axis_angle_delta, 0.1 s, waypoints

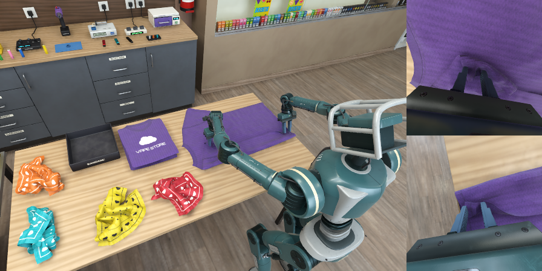R 541 -247 29, -43 0 -90, 1 100 0, 30. L 620 248 35, 1 0 -100, 0 -100 0, 30. Base. Camera -214 774 1102, 61 -34 -72, -43 -90 6

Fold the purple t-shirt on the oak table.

right position: 0.9 -0.4 2.0
left position: 0.9 -0.4 2.0; rotation: 0.09 -0.35 -0.93 0.5
base: 0.0 0.0 0.0
